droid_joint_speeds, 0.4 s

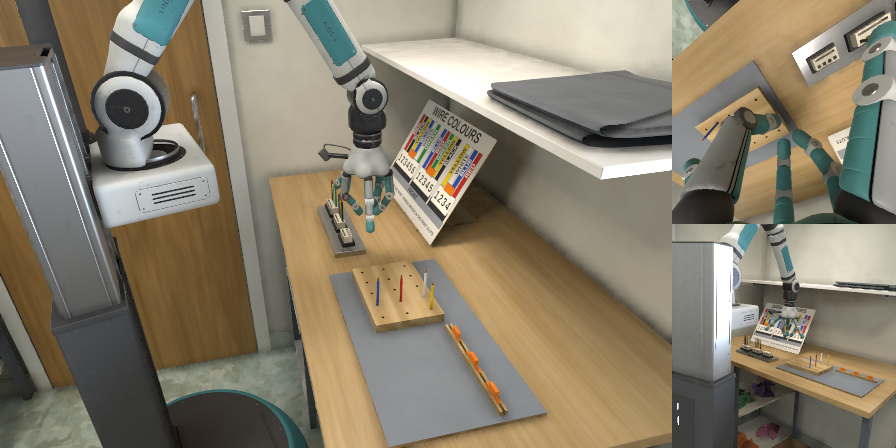R joints 13 27 122 1 31 -5, 484 -97 160, 0 1 -100, 99 -16 0, 22, tips 0 -19 146, 113 -37 129, 11 15 147, -11 15 147, -113 -36 129. Torso joints 774. Base. Camera 23 -912 630, 37 80 -48, 90 -44 -4

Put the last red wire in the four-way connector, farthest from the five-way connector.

[0.51, 0.12, -0.16, 0.01, 0.04, -0.34, 0.86, 0.000, 0.000, 0.000, 0.000, 0.000, 0.000, 0.000, 0.000, 0.000, 0.000, 0.000, 0.000, 0.000, 0.000, 0.000, 0.000, 0.000, 0.000, 0.000]
